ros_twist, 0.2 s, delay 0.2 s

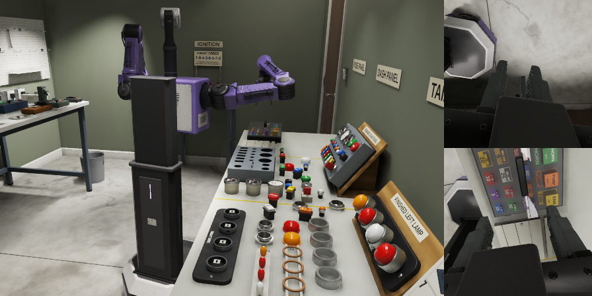R 434 -357 198, 0 0 -100, 20 -98 0, 70. L 384 394 131, 0 0 -100, 100 0 0, 28. Base. Camera -1445 -836 520, 89 34 -29, 36 -93 1

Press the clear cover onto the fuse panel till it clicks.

finished: true
